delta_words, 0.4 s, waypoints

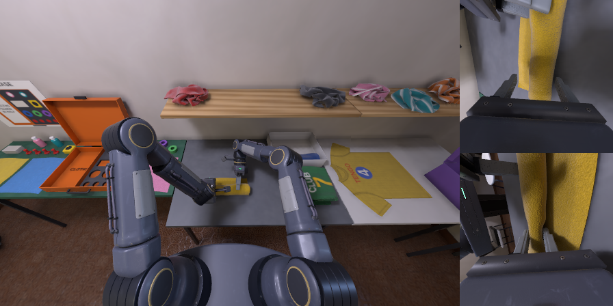R 43 739 418, -8 69 -72, -3 72 69, 28. L -83 724 397, 9 83 55, 3 55 -84, 80. Base. Head 0 48. Camera 773, 0 74 67, 100 0 0

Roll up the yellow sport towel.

R right 0 tipaway 0 close 1 L down 13 away 5 tipaway 0 close 30 B500500500 E501500
